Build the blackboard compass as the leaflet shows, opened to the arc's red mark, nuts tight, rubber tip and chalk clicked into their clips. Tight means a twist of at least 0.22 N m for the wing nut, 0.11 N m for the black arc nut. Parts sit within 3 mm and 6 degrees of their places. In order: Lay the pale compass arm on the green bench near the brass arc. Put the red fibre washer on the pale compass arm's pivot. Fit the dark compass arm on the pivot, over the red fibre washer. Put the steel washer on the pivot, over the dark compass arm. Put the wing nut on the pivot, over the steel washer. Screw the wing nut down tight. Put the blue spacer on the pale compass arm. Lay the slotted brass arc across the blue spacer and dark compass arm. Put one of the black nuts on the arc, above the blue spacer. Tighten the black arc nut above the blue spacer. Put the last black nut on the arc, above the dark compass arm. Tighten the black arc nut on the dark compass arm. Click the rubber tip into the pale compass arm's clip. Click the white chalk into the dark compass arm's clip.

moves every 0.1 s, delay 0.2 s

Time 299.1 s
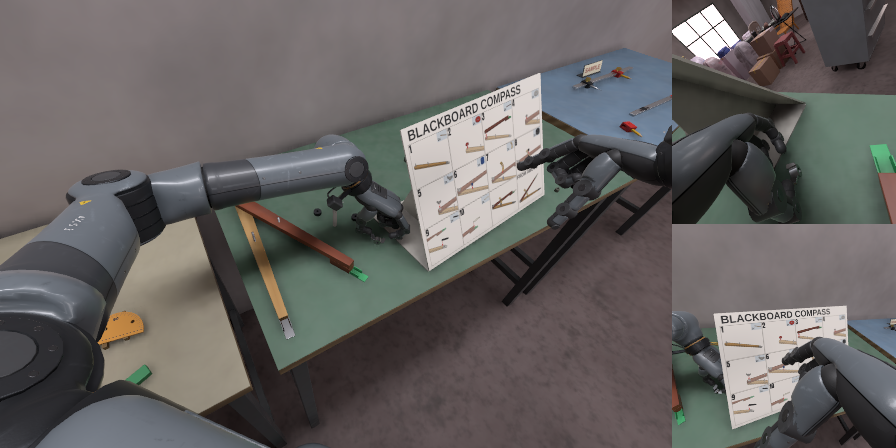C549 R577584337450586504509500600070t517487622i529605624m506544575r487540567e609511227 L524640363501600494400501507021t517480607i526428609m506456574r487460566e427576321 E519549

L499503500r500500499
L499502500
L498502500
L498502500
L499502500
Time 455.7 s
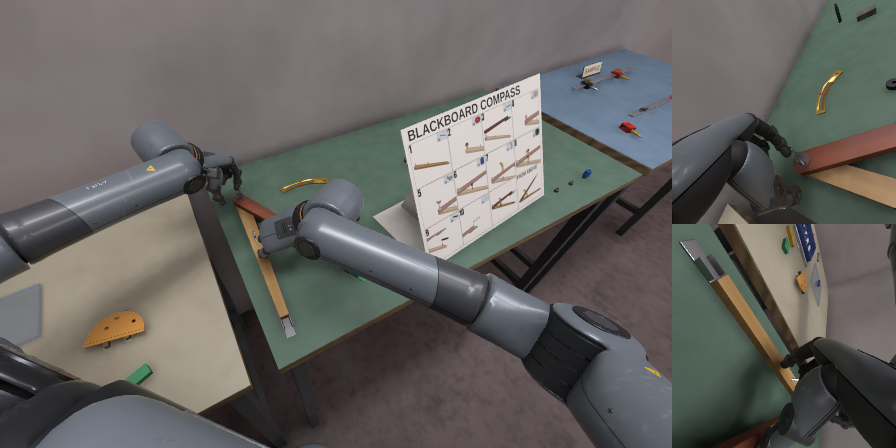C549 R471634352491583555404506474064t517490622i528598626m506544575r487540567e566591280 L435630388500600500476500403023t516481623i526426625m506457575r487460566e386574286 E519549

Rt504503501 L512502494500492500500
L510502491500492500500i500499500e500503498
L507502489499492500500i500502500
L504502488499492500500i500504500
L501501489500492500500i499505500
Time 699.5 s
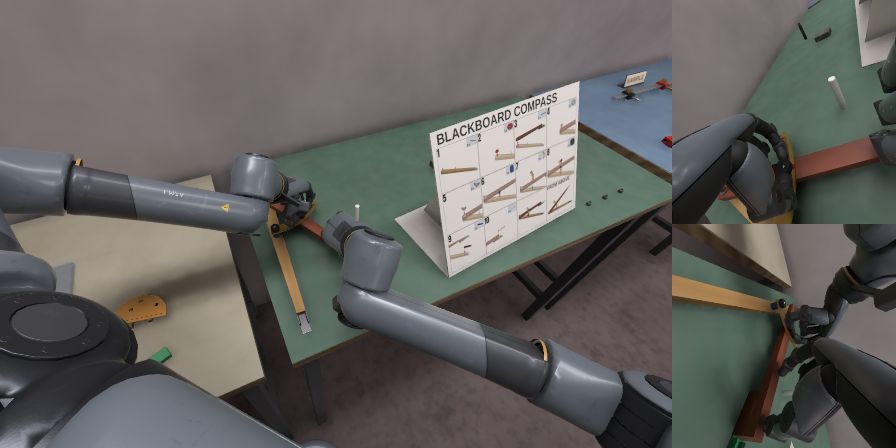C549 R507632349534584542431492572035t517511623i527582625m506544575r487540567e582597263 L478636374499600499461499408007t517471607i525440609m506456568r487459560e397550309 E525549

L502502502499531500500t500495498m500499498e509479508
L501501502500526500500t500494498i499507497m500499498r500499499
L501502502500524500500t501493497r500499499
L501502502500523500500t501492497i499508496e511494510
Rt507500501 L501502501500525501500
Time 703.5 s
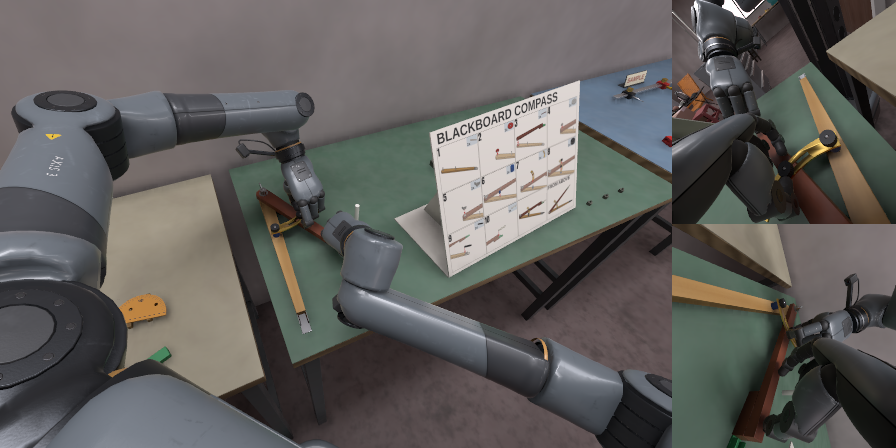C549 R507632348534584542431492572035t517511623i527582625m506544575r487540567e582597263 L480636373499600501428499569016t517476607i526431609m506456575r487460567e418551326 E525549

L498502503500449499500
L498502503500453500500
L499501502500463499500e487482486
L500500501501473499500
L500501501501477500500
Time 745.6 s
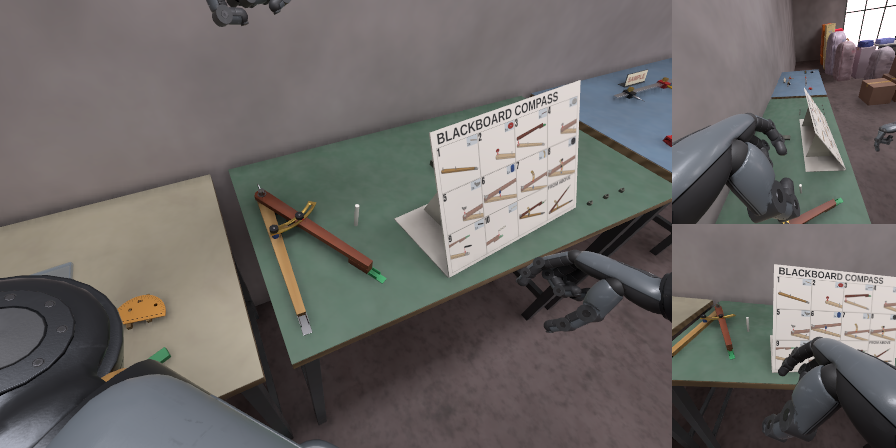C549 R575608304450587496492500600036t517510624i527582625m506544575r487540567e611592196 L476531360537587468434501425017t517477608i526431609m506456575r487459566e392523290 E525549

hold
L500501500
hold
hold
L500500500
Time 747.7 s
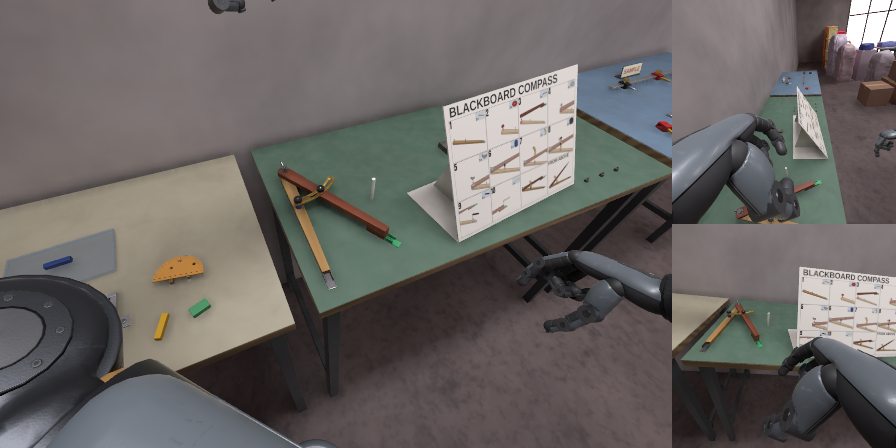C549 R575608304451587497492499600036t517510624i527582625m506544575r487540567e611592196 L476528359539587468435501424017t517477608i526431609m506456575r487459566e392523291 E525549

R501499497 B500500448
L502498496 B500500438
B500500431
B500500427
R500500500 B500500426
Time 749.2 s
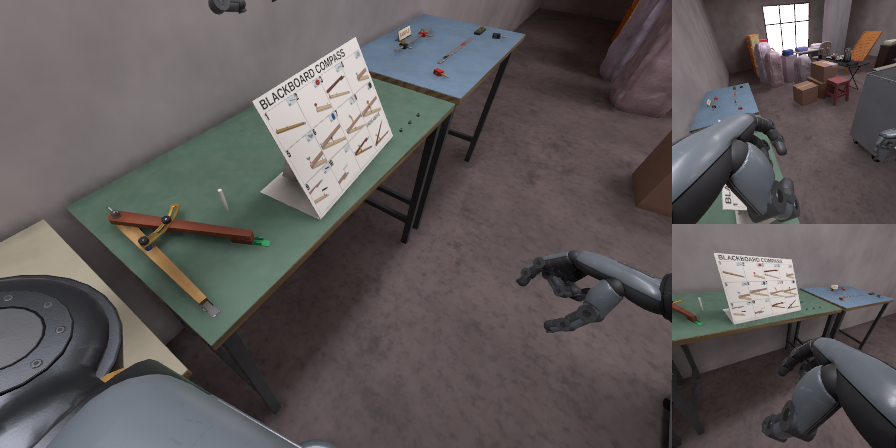C549 R575608305450587497492499600036t517510624i527582625m506544575r487540567e611592197 L476528359539587468435501424017t517477608i526431609m506456575r487459566e392523291 E525549

B543501523
L501502504 B551501527
R500501502 B557502530
B562502532
B566502534
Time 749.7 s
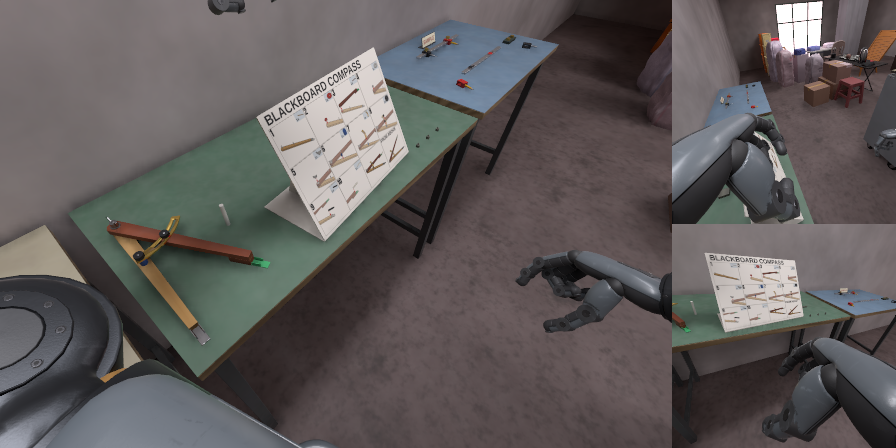C549 R575608304450587496492499600036t517510624i527582625m506544575r487540567e611592196 L476529359539587468435501424017t517477608i526431609m506456575r487459566e392523290 E525549

B567502534
B566502534
B563502533
B559502530
R499499499 B552501527
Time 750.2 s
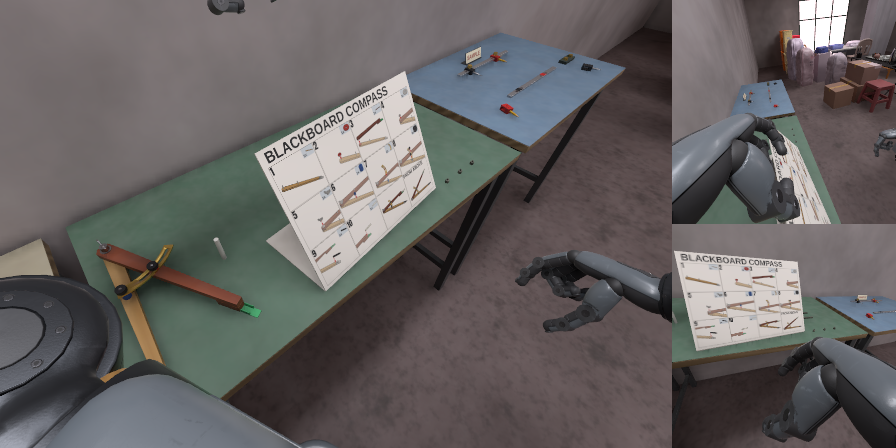C549 R575609304450587496492500600036t517510624i527582625m506544575r487540567e610592195 L476529359539586468435500424017t517477608i526431609m506456575r487459566e391523289 E525549

B544501522
B534501517
L500498497 B524500513
R499498497 B513500506
hold
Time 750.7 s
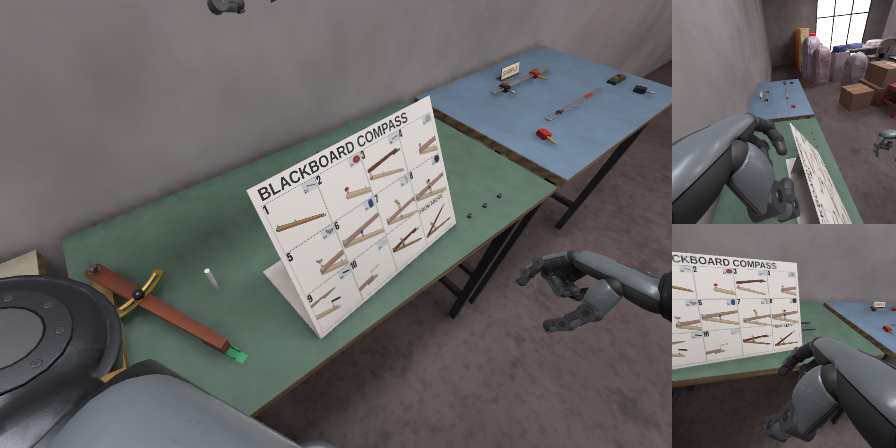C549 R575609304450587496492500600036t517510624i527582625m506544575r487540567e611592195 L476529359539586468435500424017t517477608i526431609m506456575r487459566e391523289 E525549

hold
hold
hold
hold
hold
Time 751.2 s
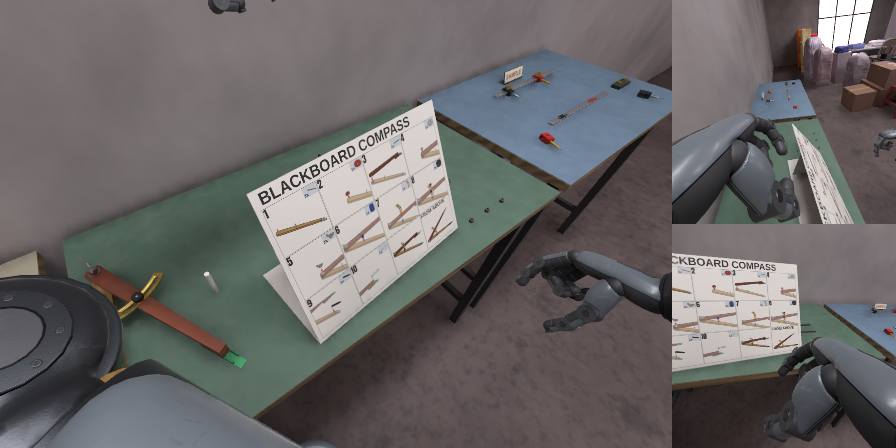C549 R575608304450587496492499600036t517510624i527582625m506544575r487540567e611592196 L476529359539587468435501424017t517477608i526431609m506456575r487459566e392523291 E525549

hold
hold
R500502500 L500502499
R500508500e500508500 L500508500e500508500
R500517500e500517500 L500517501e500517501
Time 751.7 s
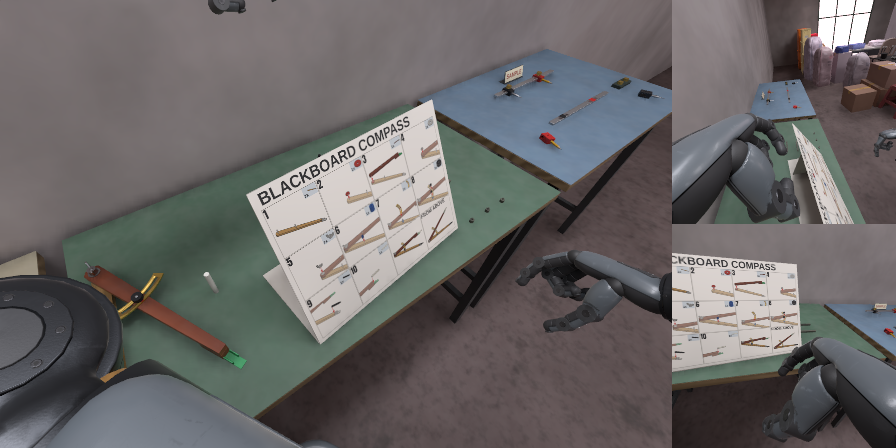C549 R575608304450587496492499600036t517510624i527582625m506544575r487540567e611592196 L476529359539586468435501424017t517477608i526431609m506456575r487459566e392523290 E525549

R500523500e500522500 L500523501e500521500
R500526500e499522499 L500526500e499520498
R500524500e499521499 L500524499e499520498
R500519500e500520500 L500518499e500520500
R500518500e500520500 L500517500e501520501
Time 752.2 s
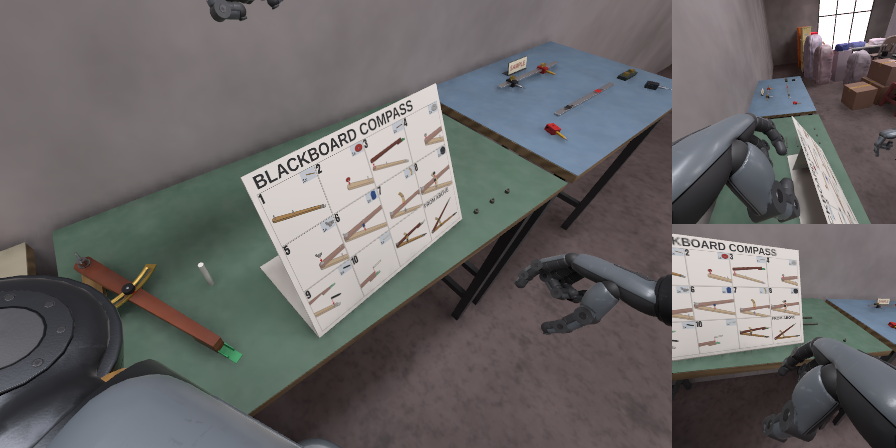C549 R575611304450587496492500600036t517510624i527582625m506544575r487540567e610592195 L476531359539586468435500424017t517477608i526431609m506456575r487459566e391523289 E525549

R500515500e501519501 L500516500e501521503
R500508500e502513501 L500509500e501515503
hold
hold
L500499499
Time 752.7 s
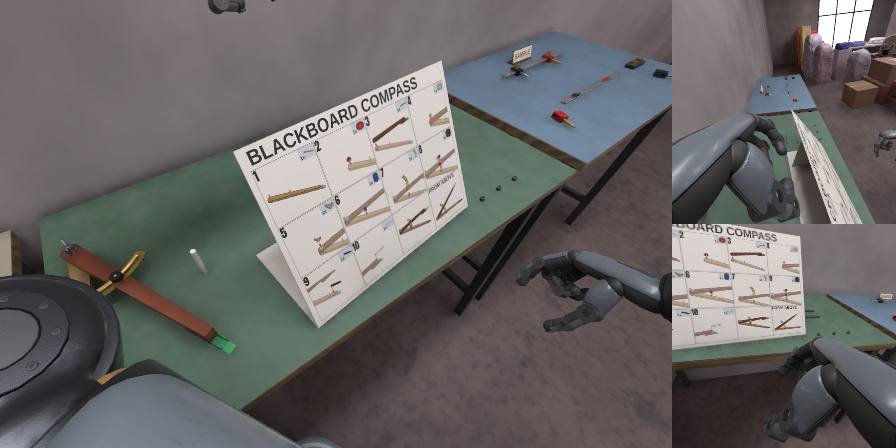C549 R575608304450587496492500600036t517510624i527582625m506544575r487540567e611592196 L476529359539586468435500424017t517477608i526431609m506456575r487459566e392523290 E525549

hold
E501500
E514501
L500500500 E542503
E575506
E598508
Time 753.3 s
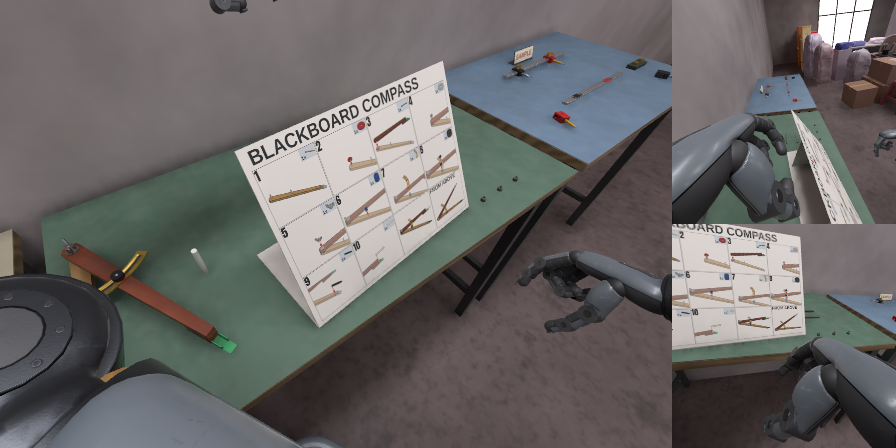C549 R577608302450587498495500600036t517510624i527582625m506544575r487540567e610592192 L480529360538586467433500426017t517477608i526431609m506456575r487459566e394523293 E526549

E603508
E586507
E554504
hold
hold
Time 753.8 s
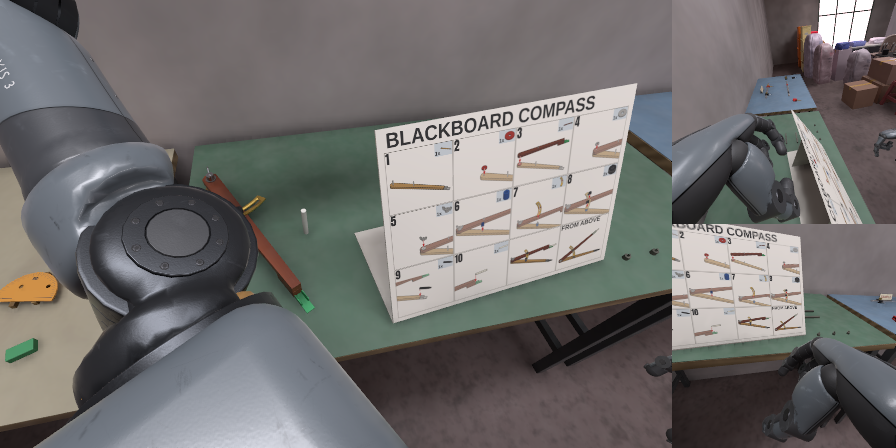C551 R600608262454587519537500593036t517510624i527582625m506544575r487540567e584591149 L537528356520586454408500461017t517477608i526431609m506456575r487459566e430522332 E552551

hold
hold
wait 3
Lt500503504i500495506
Lt500512512i501484514
Lt499526514i502472514
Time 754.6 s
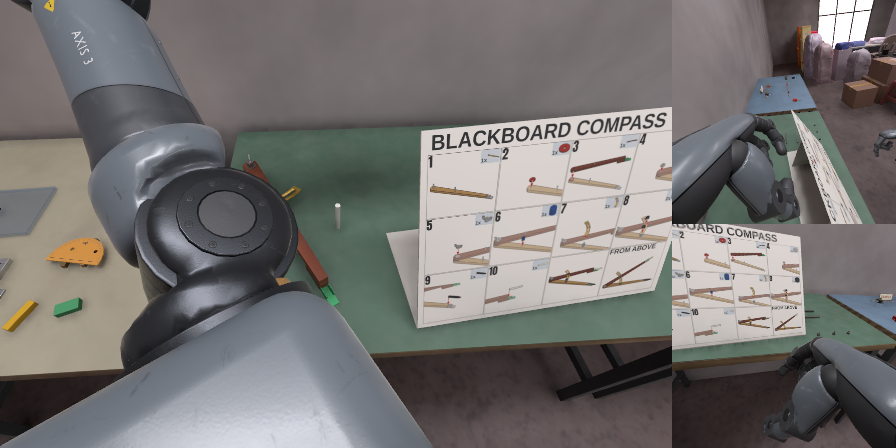C552 R603608253456587523546500589036t517510624i527582625m506544575r487540567e576591142 L548528352516586452405500470017t517477608i526430609m506456575r487459566e440522338 E557551

Lt500531509i502474508
hold
Lt501510499i501492499
Lt500503499
hold
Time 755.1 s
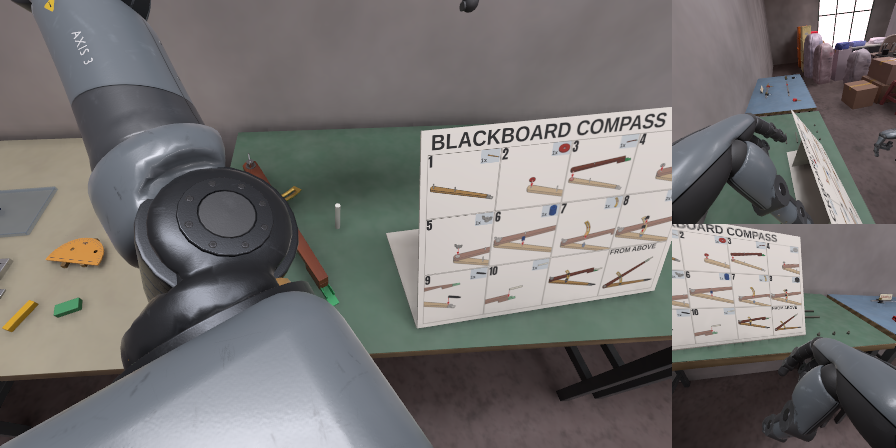C552 R603608253456587523546500589036t517510624i527582625m506544575r487540567e576591142 L548528352516586452405500470068t517511622i529397624m506456575r487459566e440522338 E557551

hold
Lt500501500
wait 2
L501502501t500499501i500499500
L502504503499499500500t500497501i500501501
L503508506498497500500t500495502i499505502
L504511508498496500500t500485504i499516504m500500497r500500498
L504514509498496500500t500496501i500503500m500500501r500500501
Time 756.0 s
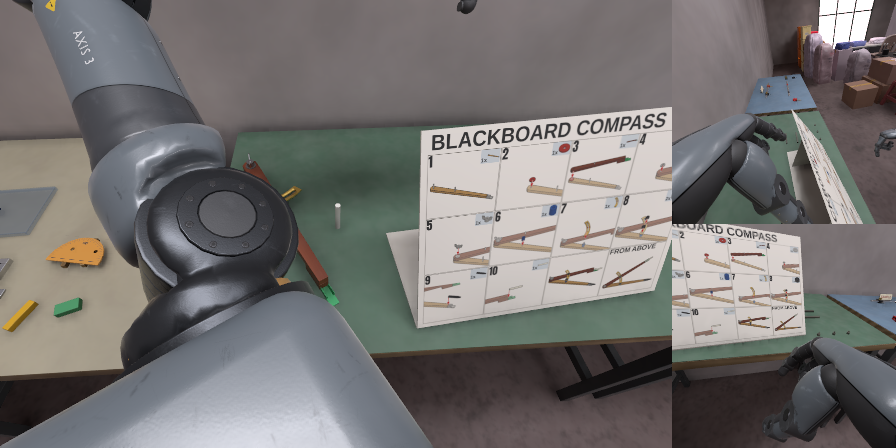C552 R603608253456587523546500589036t517510624i527582625m506544575r487540567e576591142 L548529352516586452405500469069t517512622i529396624m506456575r487459566e440522338 E557551

L505515510498495500500t500492502i500506501m500500499r500500499
L506516512497495500500t500504499i501494498m500500502r500500501
L506516512497495500500t500499499i500496498
L506516512497495500500i501494498
L506516511497494500500t500496499i500499498
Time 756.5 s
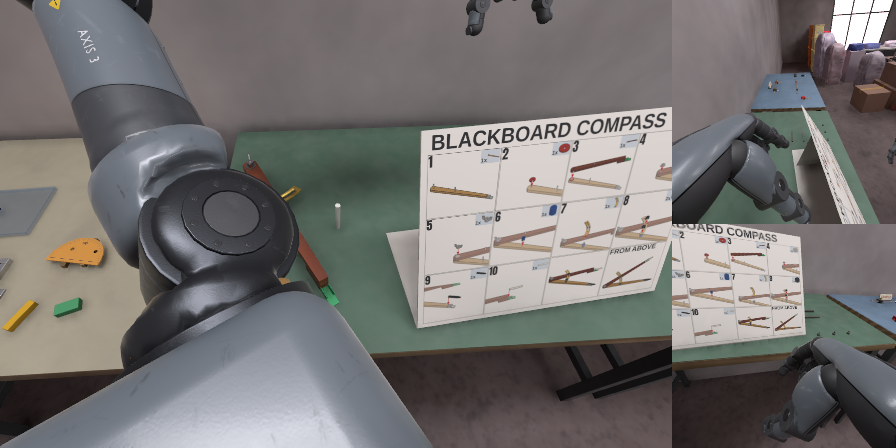C552 R603608253456587523546500589036t517510624i527582625m506544575r487540567e576591142 L552537358520584449408498461055t517503625i528408627m506456574r487459566e441523339 E557551

L506516511497494500500i500503498
L506517511498495500500t500496500
L506517511498495500500t500495500i500506499
L506516511497495500500t500495500i500504500
L506516512497495500500t500496500i500504500
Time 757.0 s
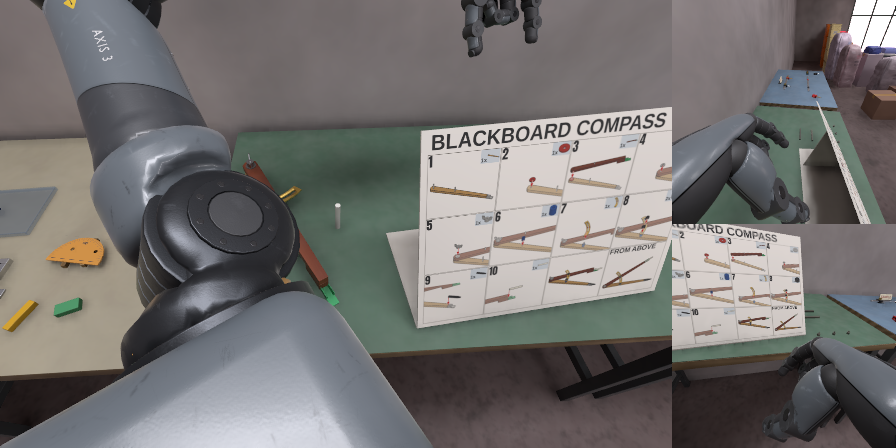C552 R603608253456587523546500589036t517510624i527582625m506544575r487540567e576591142 L555546364525581447412496452049t517499624i527410625m506456575r487459566e442524340 E557551

L506516512497495500500t500494500i500504500
L506516511497495500500t500496500i500504500
L506516511497494500500t500494500i500506500
L505516511498494500500t500491500
L505516511498495500500t500491500i500506500
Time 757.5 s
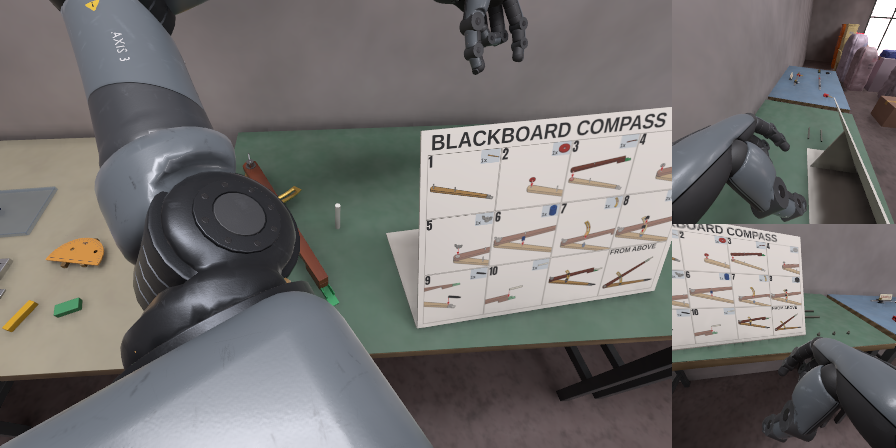C552 R603608253456587523546500589036t517510624i527582625m506544575r487540567e576591142 L559555371530578445417492444038t517491624i527417625m506456575r487459566e444526342 E557551

L506516511497495500500t500492500i500505500
L506517512497495500500t500492500i500506500
L507519513497494500500t500498500i500506500
L508523515496493500500t500497500i500506500
L510528520495491499500t500497499i500505499
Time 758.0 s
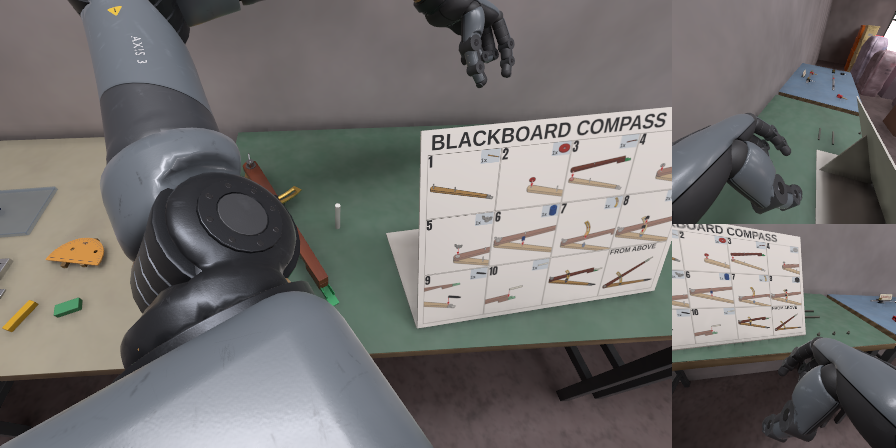C552 R603608253456587523546500589036t517510624i527582625m506544575r487540567e576591142 L561563376535575444423489437023t517480624i526425625m506456575r487459566e446529344 E557551

L512535524494488498500t501486497i499514496m500500497r500500498
L515542528493486498500t500499500i500501500m500499500r500501500
L517545531493486497500t500495499i499505499m500500499
L517547533493485497500t499505502i500494502m500500501r500500501
L517548533493484497500t499503501m500500501e523523509
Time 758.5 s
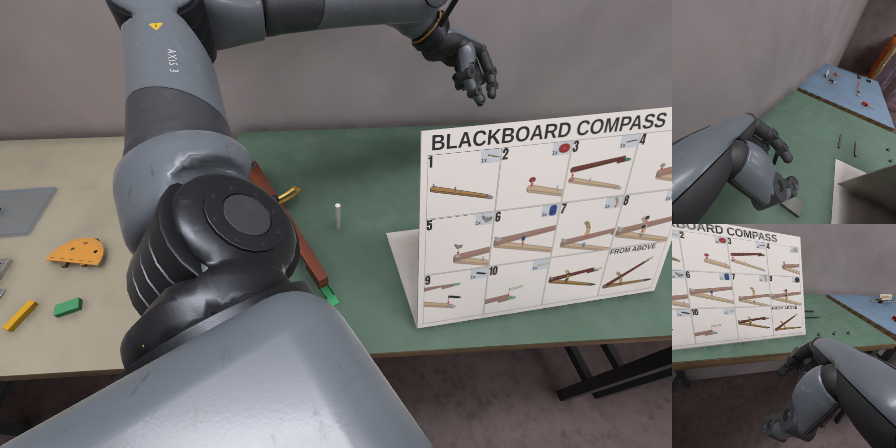C552 R603608253456587523546499589036t517510624i527582625m506544575r487540567e576591142 L569582389548568444437483424010t517472623i525436624m506456574r487460566e455539350 E557551

L515543529493486497500e523522507
L513535524494488497500t500501500e521519505
L509525517496491498500
L506516511498494499500
L503508505
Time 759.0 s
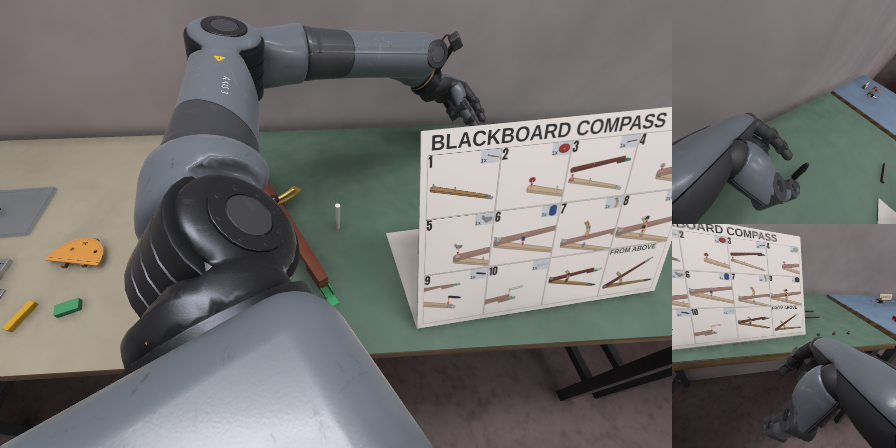C552 R603608253456587523546500589036t517510624i527582625m506544575r487540567e576591142 L577604404564558450456475414015t517475624i525432625m506456575r487460567e466550353 E557551

L501501502
hold
hold
hold
L500500500
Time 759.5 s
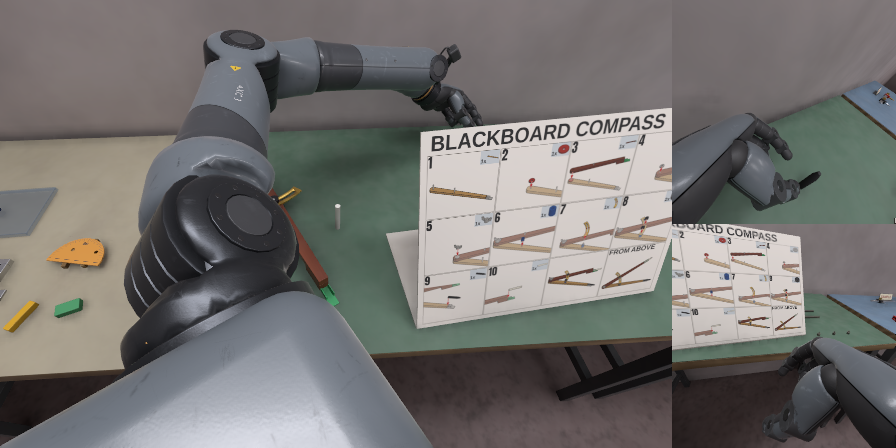C552 R603608253456587523546500589036t517510624i527582625m506544575r487540567e576591142 L579607407566557452459474413015t517475624i525432625m506456575r487460567e468551354 E557551

L501502499
L504504497
L509509494i500501500
L514513491
L516516490t500499500i500502500
L517515490
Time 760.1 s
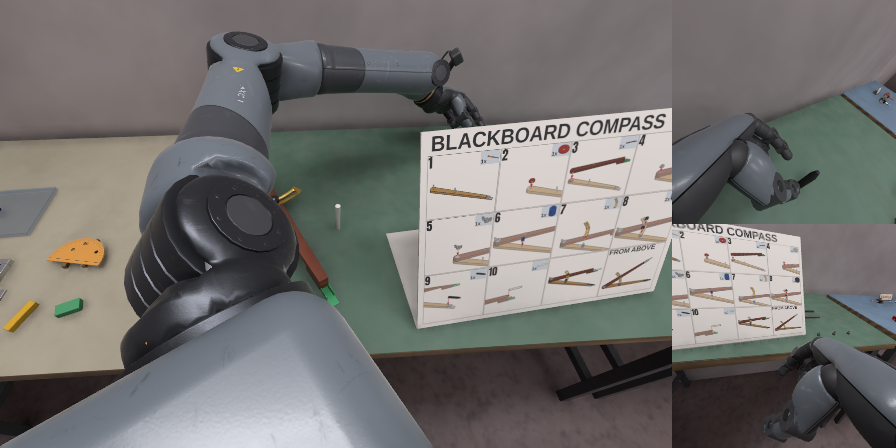C552 R603608253456587523546500589036t517510624i527582625m506544575r487540567e576591142 L581610405566557451459474413014t517475624i525432625m506456575r487460567e470553354 E557551

L514514491500499500500t500498499i500503499
L511510492t501494499i500506498m500500498r500500498
L508507494t500499500i500501500m500501500r500500501
L505504496t500497500i500503500m500500499r500500499
L502503498t500497499i500504499m500500497r500500497
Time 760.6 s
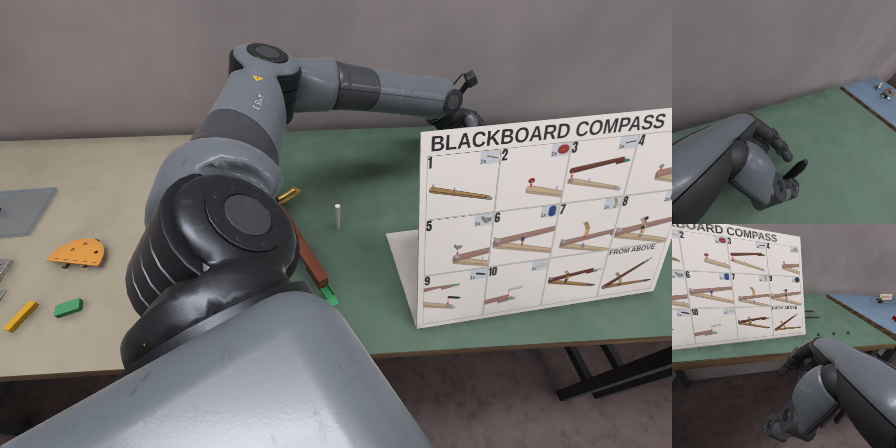C552 R603608253456587523546500589036t517510624i527582625m506544575r487540567e576591142 L589617400566557452459474413008t517471623i525437624m506456574r487460566e475556354 E557551

L501501499t500501500i500499500m500500501r500500501
Lt500502501r500500502
hold
Lt500497501i500502501
Lt500494500
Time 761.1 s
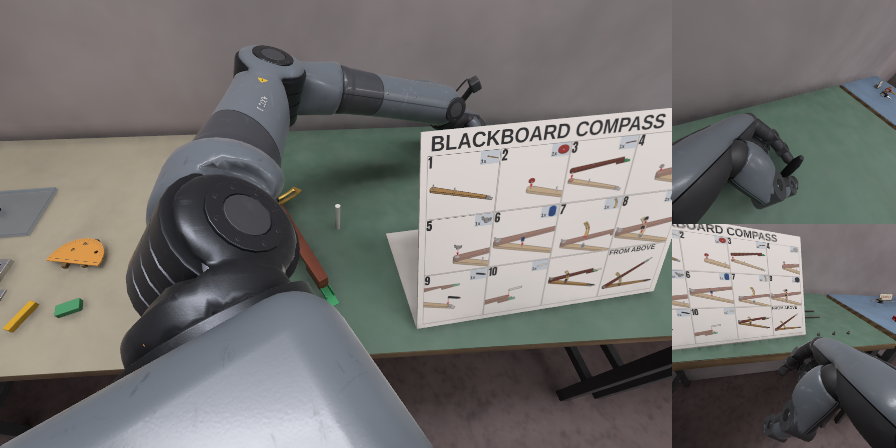C552 R603608253456587523546500589036t517510624i527582625m506544575r487540567e576591142 L590618399566557452459474413009t517472623i525436624m506457575r487460567e476556354 E557551

Lt500494500i500504500
Lt500494500i500506500
Lt500495500i500506500
Lt500499500i500502500
Lt501495498i500504498m500500499r500500499
